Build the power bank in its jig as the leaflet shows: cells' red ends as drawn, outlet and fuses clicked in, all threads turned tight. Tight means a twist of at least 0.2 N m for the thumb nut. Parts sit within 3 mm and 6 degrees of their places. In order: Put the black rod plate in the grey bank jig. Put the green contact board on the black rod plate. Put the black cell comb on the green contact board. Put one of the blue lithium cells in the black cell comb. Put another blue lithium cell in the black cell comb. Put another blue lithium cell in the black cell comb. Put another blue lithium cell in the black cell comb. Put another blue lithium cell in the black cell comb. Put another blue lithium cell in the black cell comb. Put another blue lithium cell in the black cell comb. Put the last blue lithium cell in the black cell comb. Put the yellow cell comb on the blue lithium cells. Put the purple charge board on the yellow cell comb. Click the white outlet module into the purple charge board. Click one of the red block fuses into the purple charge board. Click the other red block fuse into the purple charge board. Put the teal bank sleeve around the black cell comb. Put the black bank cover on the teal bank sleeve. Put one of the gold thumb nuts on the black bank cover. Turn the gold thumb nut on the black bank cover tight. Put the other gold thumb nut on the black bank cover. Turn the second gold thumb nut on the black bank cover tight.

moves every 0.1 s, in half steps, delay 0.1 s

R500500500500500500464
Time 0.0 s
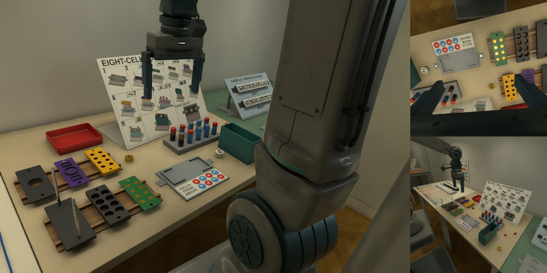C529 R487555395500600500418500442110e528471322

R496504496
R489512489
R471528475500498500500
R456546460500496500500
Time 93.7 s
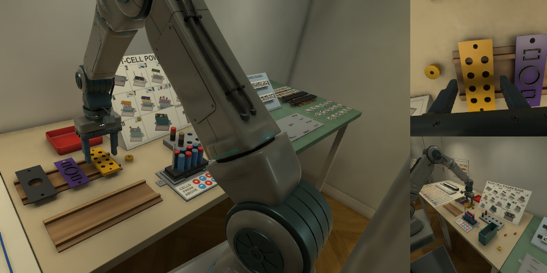C529 R438616412501600500427500432066e480500360

R500508500
hold
R500500500500500500460
R500500500500500500460
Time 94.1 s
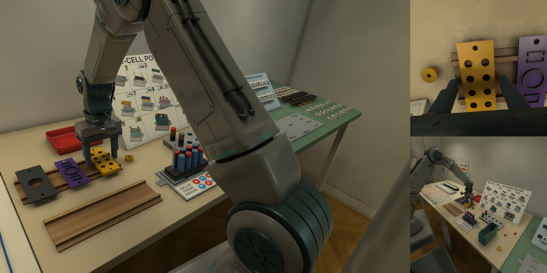C529 R438618412501600500427500432066e479501361

R500500500500500500460
R500500500500500500490
R500500500500500500490
R500500500500500500490
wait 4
R500476500
R502454500500498500500
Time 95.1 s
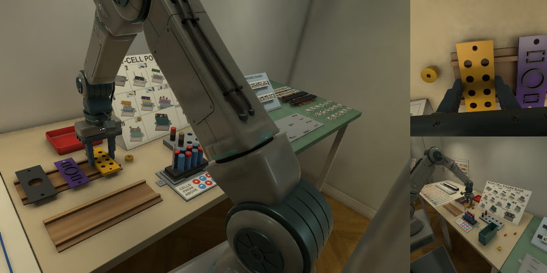C529 R438618412501600500427500432049e479501361

R512438501500490500500
R524440502500482500500
R534448503500472500500
R544456502500464500500
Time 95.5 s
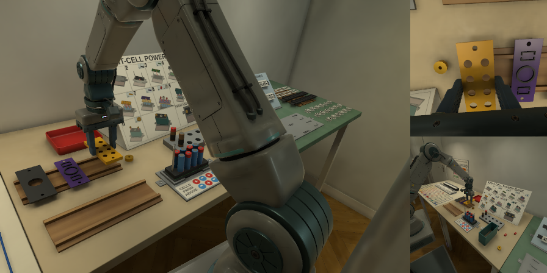C529 R440608412501600500432500427049e484495358

R547462503500460500500
R549464503500460500500
R549466503500462498500
R550468501500462498500
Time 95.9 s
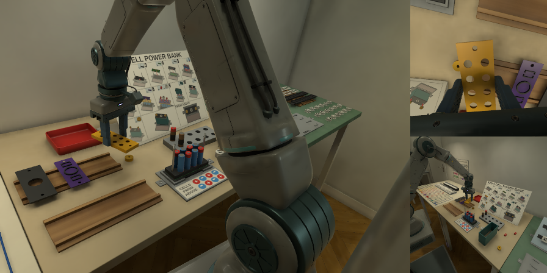C529 R449599412500600500454500411049e494489356

R551472503500460500500
R553478503500460500500
R555482504500462500500
R555484502500462498500
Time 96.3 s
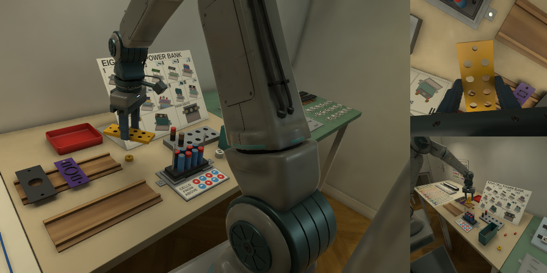C529 R460593413500600500480500402049e502484354

R557488502500462498500
R559490502500460500500
R561494504500460500500
R561494504500462500500
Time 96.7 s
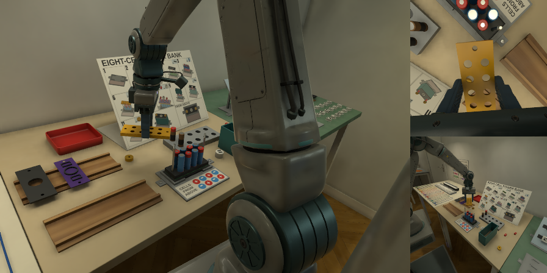C529 R471591413501600500508500400049e509481352

R559496504500462500500
R559494502500460498500
R561494502500460498500
R561494504500462500500
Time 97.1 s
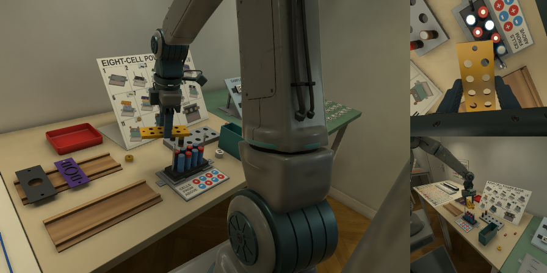C529 R484590414501600500536500407049e516479350

R561496504498462500500
R557498502500462500500
R546506501500468498500
R534514501500478498500
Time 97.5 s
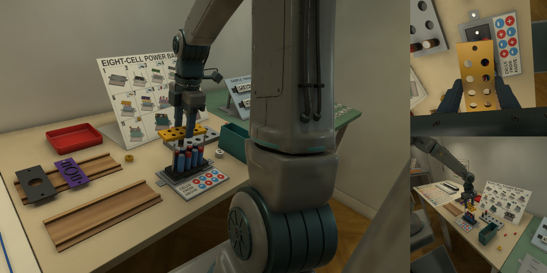C529 R496589414500600500560500420049e521477348

R516512502500488500500
R506506501500496500500
hold
hold
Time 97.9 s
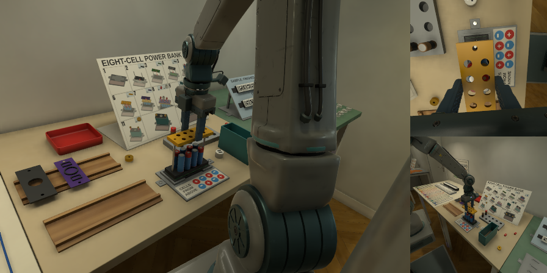C529 R500591414501600500568499427049e523478349

R500504500
R498510500498500502500
R498512500
R500510500
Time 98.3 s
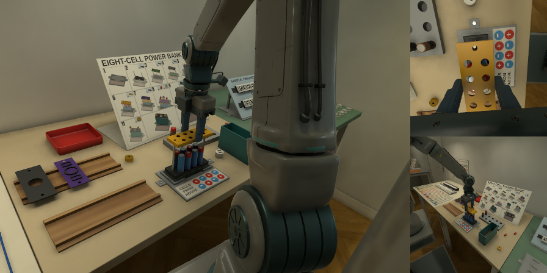C529 R500592414501600499568499427049e523478350

R500506500
hold
hold
hold
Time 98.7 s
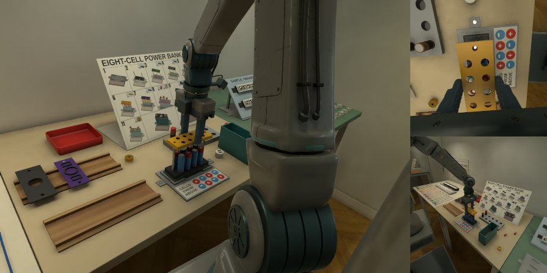C529 R500593414500600499568499427049e523478351

R500520500
R500538500
R500540500
R500528500
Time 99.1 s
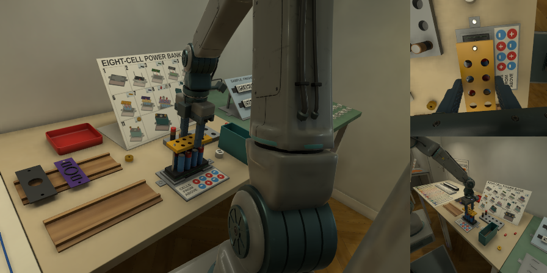C529 R500597414500600499568499427049e522479353

R500522500
R500522502
R500514500
R500506500
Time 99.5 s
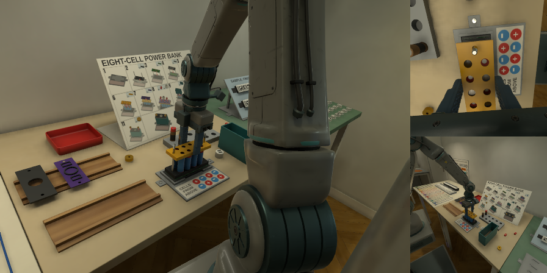C529 R500603414500600499568499427049e521481357

hold
hold
R500500500500500500510
R500500500500500500508
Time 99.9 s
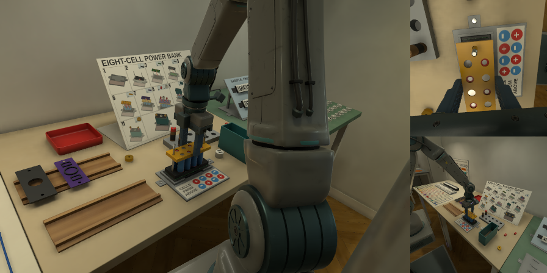C529 R500603414500600499568499427050e521481357

hold
hold
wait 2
R500478500
R498456498
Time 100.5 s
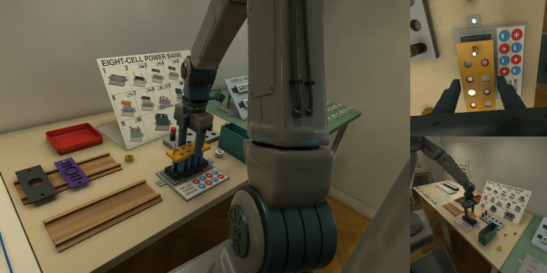C529 R500603414500600499568499427057e521481357

R489446493500508500500
R476454484500516500508
R457478474500526500500
R446500463500534500500
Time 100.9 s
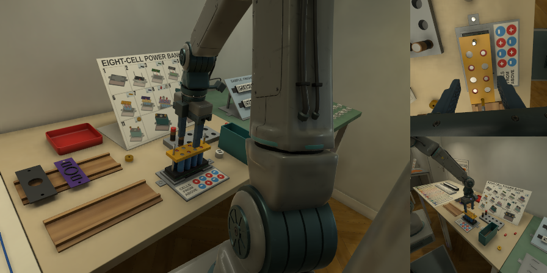C529 R498594413500600499564499423061e522478351

R440514462500540500500
R440516462500540500500
R438516464500538500500
R436516468500538500500
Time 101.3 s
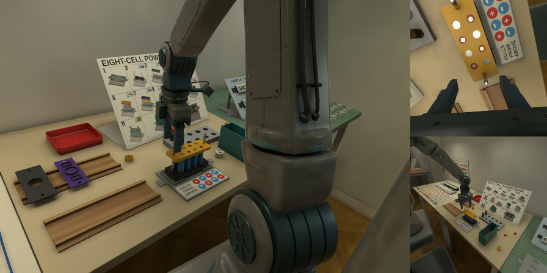C529 R486596406500600500542500409065e517478348

R435516474500540500500
R433516479500540500500
R432516485500538502500
R433516489500538502500
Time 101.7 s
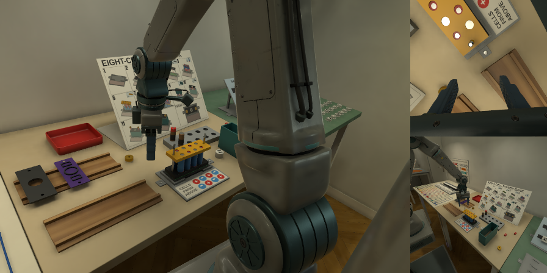C529 R473599400501600500515500401065e510480348

R431516493500540500500e450518505
R429516495500540500500e446520505
R427516495500538500500
R429514497500538502500
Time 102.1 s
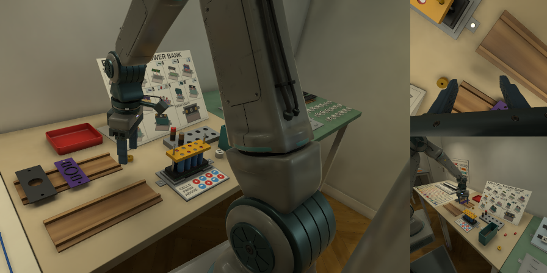C529 R458602399501600500487500401065e500483350

R429516497500538502500
R427516497500538500500
R427516495500538500500
R427516497500540500500
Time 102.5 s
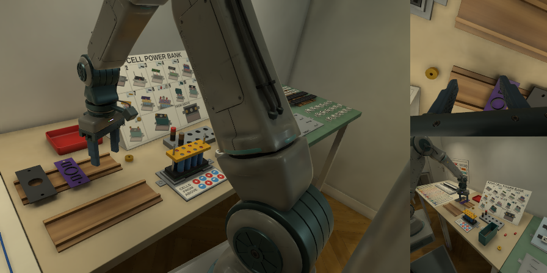C529 R444606398501600500460500408065e490488351

R429516497500540500500
R429516497500538500500
R437514496500532502500
R451510497500526502500
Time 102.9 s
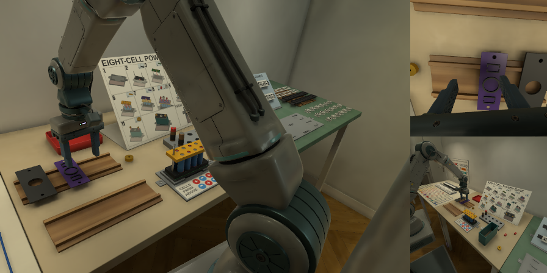C529 R429609398502600500436501423065e479495351

R474506499500516500500
hold
hold
hold
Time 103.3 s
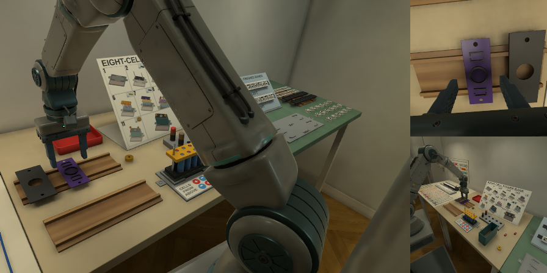C529 R422610397501600500427501432065e474499351

hold
R500518500
R500536500
R500546500
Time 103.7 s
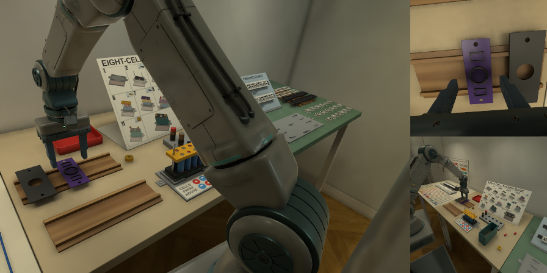C529 R422611397501600500427501432065e474499351

R500538500
R502522500
R502508500
hold
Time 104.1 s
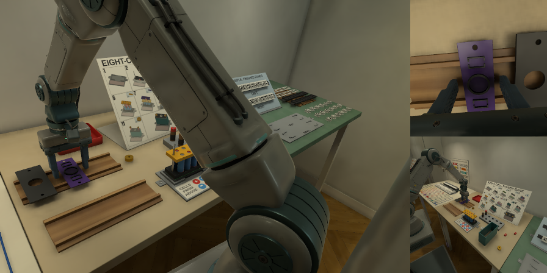C529 R422619397501600500427501432065e471502353

hold
R500500500500500500460
R500500500500500500460
R500500500500500500460
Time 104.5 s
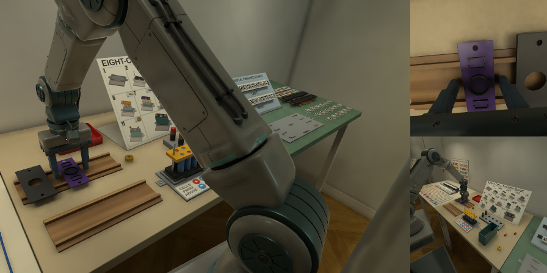C529 R422619397501600500427501432051e471502353

R500500502500500500490
R500500500500500500490
R500500500500500500490
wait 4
R500476500
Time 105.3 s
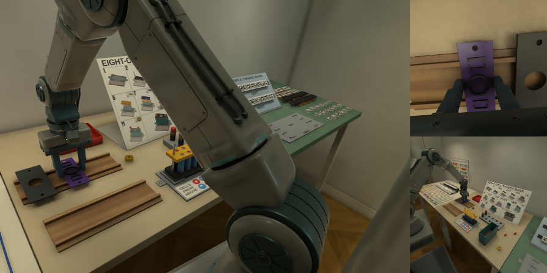C529 R422619397501600500427501432048e471503353

R502454502500498500500
R515440505500490500500
R533444507500482500500
R549452511500472500500
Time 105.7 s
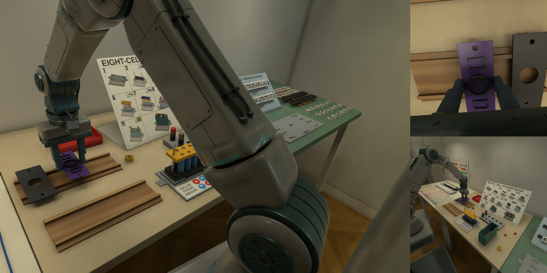C529 R423612398501600500429501430048e475499351

R562462514500464500500
R568470515500460500500
R568470517500460500500
R568470515500462500500
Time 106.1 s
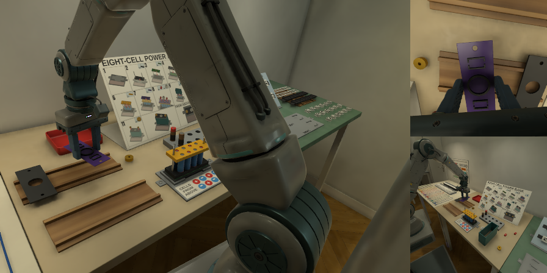C529 R435604400501600500448501415048e485491351

R568470515500462498500
R568470515500460498500
R566470515500460500500
R568470515500460500500
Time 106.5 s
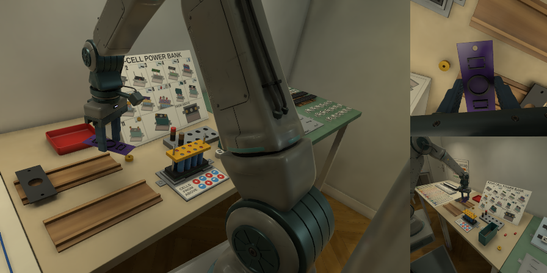C529 R449597403501600500473500404048e496485351

R568470515500460500500
R568472515500462498500
R568474515500462498500
R568478517500460498500
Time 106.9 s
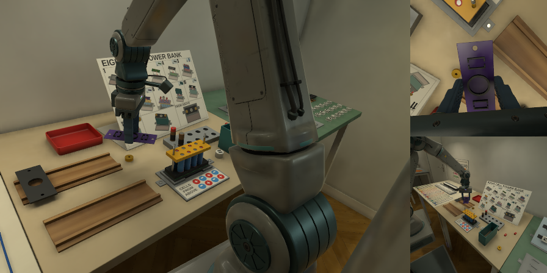C529 R463591406500600500502500400048e506481349

R570484517500460500500
R570490517500460500500
R570494515500460500500
R570500515500460498500
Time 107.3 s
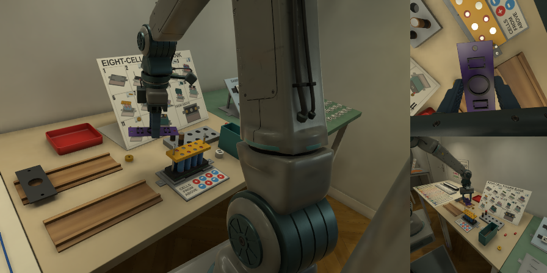C529 R477588409500600500530500405048e514478347

R572504517500462498500
R572508517500462500500
R570510517500462500500
R556516512500470500500
